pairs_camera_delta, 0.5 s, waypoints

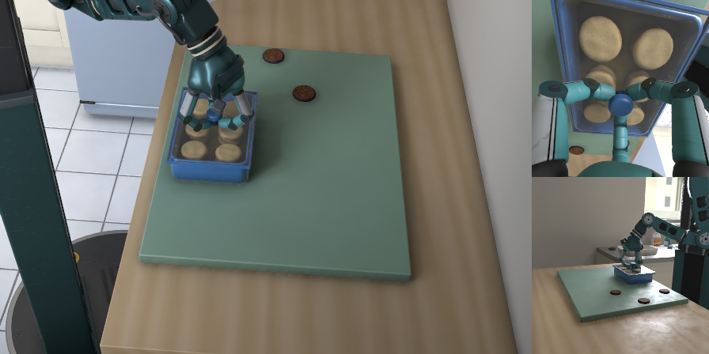R -89 -92 1273, -7 68 73, -91 -34 24, 15, tips 0 -16 135, 14 8 136, -13 8 136. Base. Camera 1829, 4 -70 -72

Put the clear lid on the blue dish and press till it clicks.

position x=+0 y=+0 z=+0 grip=+31 thumb thumb_x=+0 thumb_y=-15 thumb_z=+2 index index_x=+13 index_y=+8 index_z=+0 middle middle_x=-14 middle_y=+8 middle_z=+0 | base forward=+0 left=+0 turn_left=+0.0
